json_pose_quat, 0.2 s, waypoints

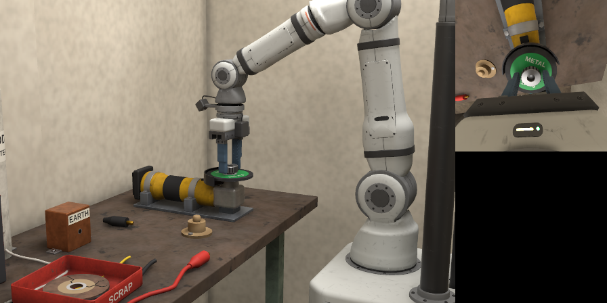R 442 8 963, 0 0 -100, -10 -100 0, 48. Camera -270 1374 1313, 46 -87 -20, -89 -47 0
{"arm": {"position": [0.442, 0.008, 0.963], "rotation": [0.001, -0.999, 0.048, 0.000], "gripper": 0.048}}

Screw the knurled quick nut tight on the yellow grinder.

{"arm": {"position": [0.442, 0.008, 0.962], "rotation": [0.000, -0.975, -0.220, 0.001]}}
